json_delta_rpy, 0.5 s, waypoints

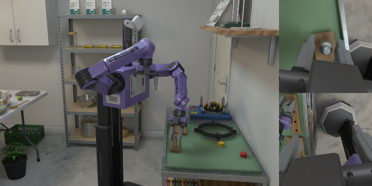R 345 -296 359, 0 0 -100, -81 -59 0, 94. L 491 -226 76, 2 -42 -91, -100 -5 0, 38. Base. Camera 1026 -1559 705, -48 84 -25, 87 49 0

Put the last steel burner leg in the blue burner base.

{"right": {"position": {"x": -0.1, "y": 0.3, "z": 0.1}, "rotation": {"roll": 0.0, "pitch": -0.3, "yaw": 0.0}}, "left": {"position": {"x": -0.3, "y": -0.2, "z": 0.0}, "grip": 0.00}}
